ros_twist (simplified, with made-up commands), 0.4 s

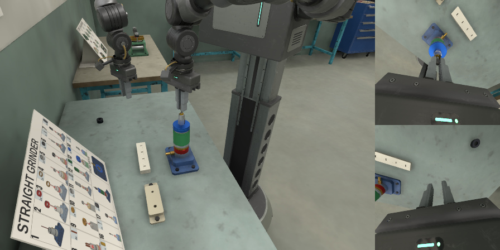R 421 -298 182, 0 0 -100, 0 -100 0, 22. L 399 -6 233, 0 0 -100, 0 -100 0, 9. Base. Camera 879 464 607, -61 -56 -55, -69 73 2

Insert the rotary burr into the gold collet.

right_twist: {linear: {x: 0.032, y: -0.081, z: -0.066}, angular: {x: 0.00, y: 0.00, z: 0.00}}
right_gripper: {position: 0.043}
left_twist: {linear: {x: 0.000, y: 0.000, z: 0.021}, angular: {x: 0.00, y: 0.00, z: 0.00}}
left_gripper: {position: 0.019}
cmd_vel: {linear: {x: 0.000, y: 0.000}, angular: {z: 0.000}}
